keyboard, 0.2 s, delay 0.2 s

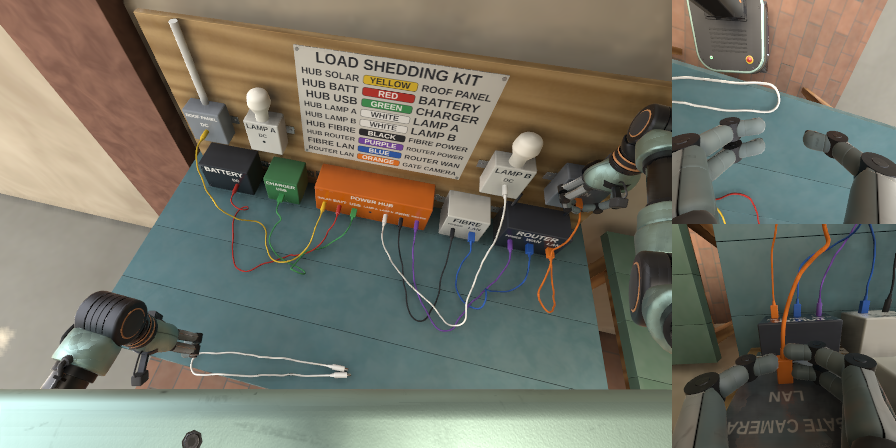R 548 623 424, -1 100 -2, -97 0 24, 7, tips 0 -14 129, 12 8 129, -12 14 131. L -339 740 145, 0 100 0, -100 0 0, 36, tips 0 27 129, 12 -26 130, -12 -26 130. Base. Head 0 58. Camera 817, 0 85 53, 100 0 0

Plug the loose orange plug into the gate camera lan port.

R> a2 f1 s7 x7
